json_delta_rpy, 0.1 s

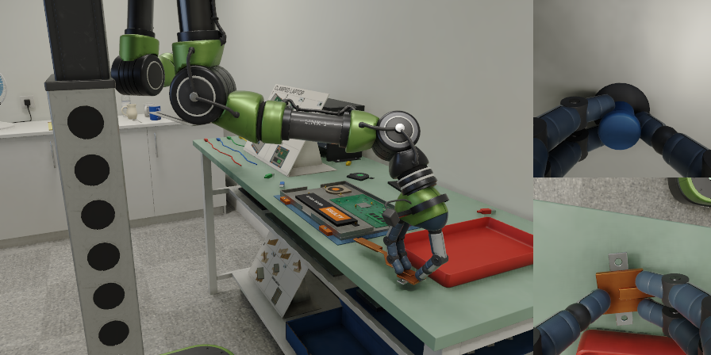R 381 -461 41, -2 4 -100, -24 97 4, 19, tips 0 -17 145, 12 18 147, -12 18 147. L 235 467 213, 0 0 -100, -8 100 0, 12, tips 0 15 144, 12 -14 146, -12 -13 145. Base. Camera -120 -993 423, 37 88 -30, 92 -39 -1

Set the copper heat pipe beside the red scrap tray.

{"right": {"position": {"x": -0.1, "y": 0.4, "z": -5.3}, "grip": 0.03}, "left": {"grip": 0.00}}
